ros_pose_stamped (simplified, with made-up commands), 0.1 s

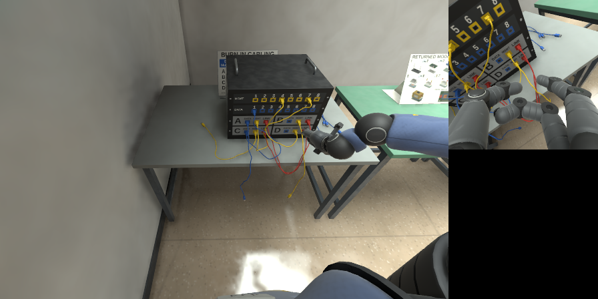R 631 -549 993, 72 -32 -62, -64 -65 -41, 0, tips 0 -13 168, 15 35 178, -15 -25 119. Base. Head -14 46. Camera 130 -28 1573, 67 -16 -72, -24 -97 -1
pose: {position: {x: 0.6309, y: -0.5491, z: 0.9934}, orientation: {x: -0.797, y: 0.418, z: -0.435, w: 0.027}}
gripper: {position: 0.0000}
thumb: {thumb_x: 0.0000, thumb_y: -0.0132, thumb_z: 0.1685}
index: {index_x: 0.0152, index_y: 0.0347, index_z: 0.1780}
middle: {middle_x: -0.0152, middle_y: -0.0251, middle_z: 0.1188}
base: {forward: 0.0000, left: 0.0000, turn_left: 0.000}
head: {pan: -0.239, tilt: 0.806}

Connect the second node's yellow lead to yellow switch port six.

pose: {position: {x: 0.6247, y: -0.5474, z: 0.9933}, orientation: {x: -0.797, y: 0.419, z: -0.433, w: 0.026}}
thumb: {thumb_x: 0.0000, thumb_y: -0.0133, thumb_z: 0.1685}
index: {index_x: 0.0152, index_y: 0.0349, index_z: 0.1778}
middle: {middle_x: -0.0152, middle_y: -0.0252, middle_z: 0.1187}
head: {pan: -0.238, tilt: 0.806}
